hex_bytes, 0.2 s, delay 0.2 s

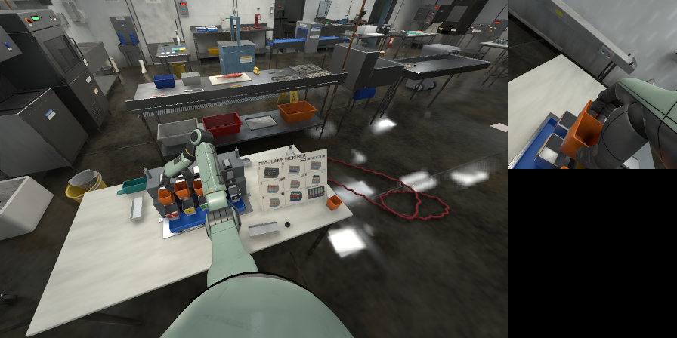R -336 616 502, -9 99 -4, -94 -10 -33, 50, tips 20 21 149, 31 90 150, 8 90 150, -13 51 67. Base. Head 3 45. Camera 881, 0 71 71, 100 0 0

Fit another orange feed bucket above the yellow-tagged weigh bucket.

7D17F781E800800800B26800800800800800800800800800800800800800800800800800
